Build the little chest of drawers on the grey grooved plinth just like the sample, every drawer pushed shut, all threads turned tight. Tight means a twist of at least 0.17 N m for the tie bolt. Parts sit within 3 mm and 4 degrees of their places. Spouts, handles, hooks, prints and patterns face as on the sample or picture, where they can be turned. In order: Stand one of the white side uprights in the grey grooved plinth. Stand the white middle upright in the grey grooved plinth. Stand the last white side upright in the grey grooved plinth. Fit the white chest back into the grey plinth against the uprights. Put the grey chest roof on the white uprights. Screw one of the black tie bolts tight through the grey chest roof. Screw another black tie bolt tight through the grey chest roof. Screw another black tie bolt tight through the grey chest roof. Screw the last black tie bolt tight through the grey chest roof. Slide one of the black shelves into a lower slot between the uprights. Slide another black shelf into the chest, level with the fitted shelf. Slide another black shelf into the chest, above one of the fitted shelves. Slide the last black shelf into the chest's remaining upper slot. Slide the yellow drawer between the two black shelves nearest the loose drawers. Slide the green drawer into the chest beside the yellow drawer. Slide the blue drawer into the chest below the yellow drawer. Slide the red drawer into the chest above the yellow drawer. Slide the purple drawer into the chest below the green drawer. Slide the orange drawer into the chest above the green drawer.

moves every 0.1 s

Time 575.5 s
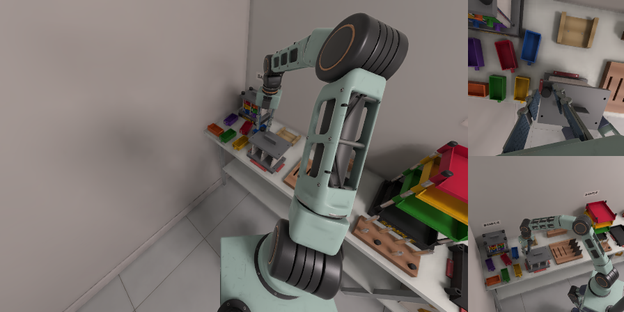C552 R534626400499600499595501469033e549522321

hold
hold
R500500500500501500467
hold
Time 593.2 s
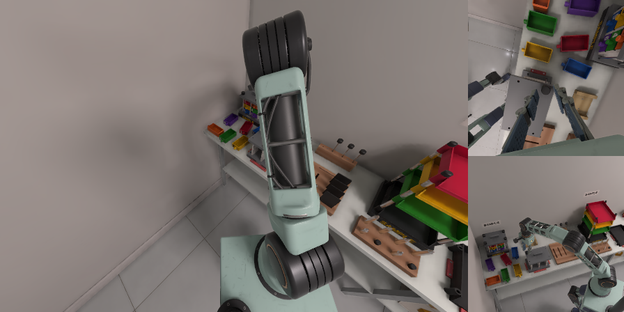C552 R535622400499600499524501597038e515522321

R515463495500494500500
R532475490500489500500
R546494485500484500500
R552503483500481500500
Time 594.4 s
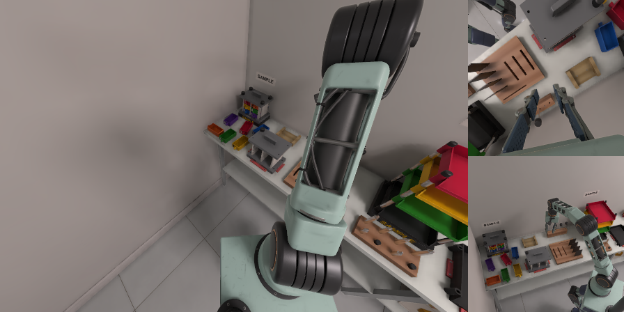C552 R595617380498600499451500587038e544516315

R552504483500481499500
R553503486500482499500
R552504490500483500500
R545504505500489500500
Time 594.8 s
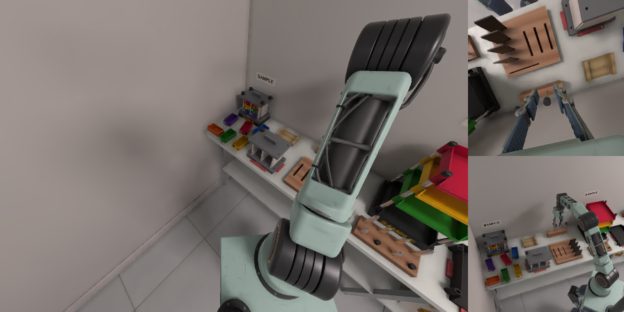C552 R618618375499600499430499572038e557521316

R537504519500495499500
R523508519
R510510511
R503506504
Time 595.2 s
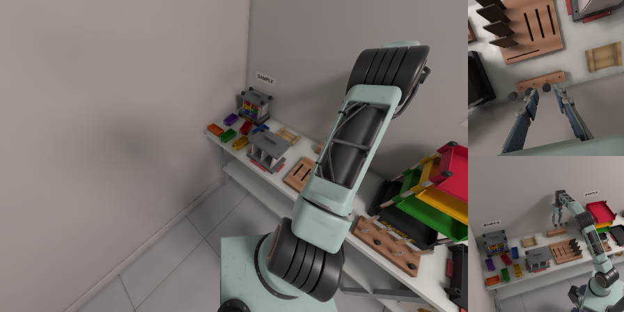C552 R626621382499600499428500570038e566531322

hold
hold
hold
hold
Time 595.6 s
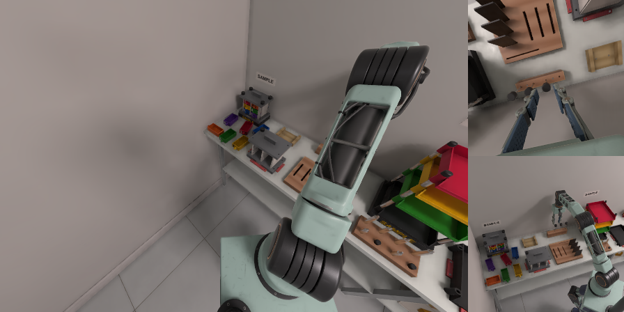C552 R626622382500600499429500570038e566531322

R499504500
R499509500
R499514500
R500515500
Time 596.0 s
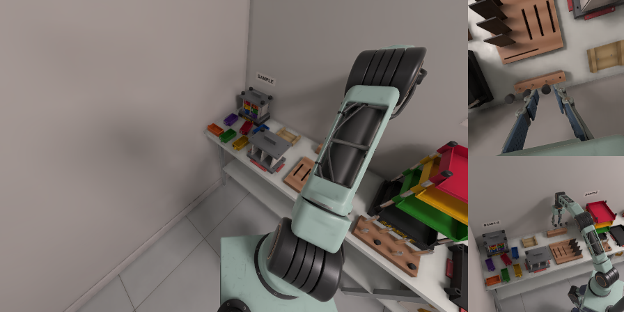C552 R626626382500600499429500570038e566532323

R500513500
R500509500
hold
hold
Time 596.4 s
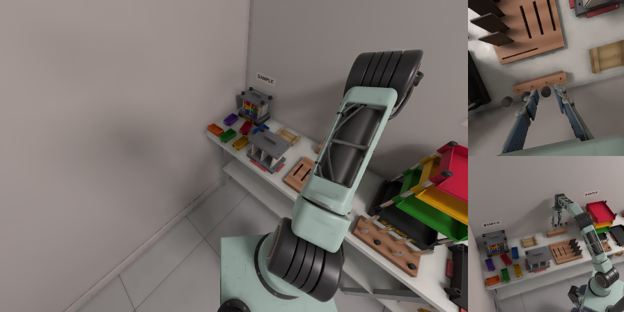C552 R626629382500600499429500570038e566533324

R500500500
hold
R500500500500500500462
hold
hold
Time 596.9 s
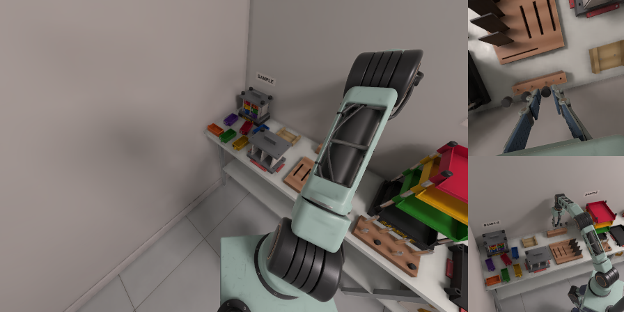C552 R626629382500600499429500570024e566533324

hold
hold
hold
R500499500
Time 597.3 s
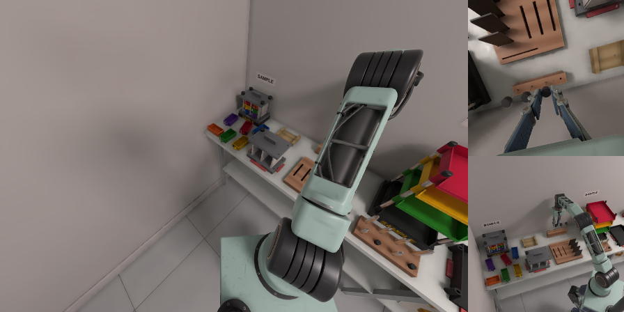C552 R626629382500600499429500570022e566533324

R500491500
R500481500
R500467499
R499456499
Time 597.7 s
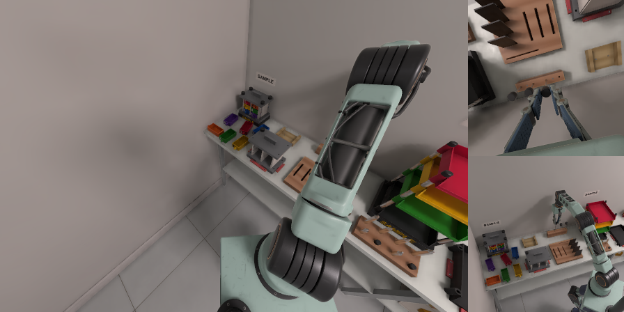C552 R626619382500600500429500570022e565530322

R491452496
R480455493e481479488
R469460489
R463464487
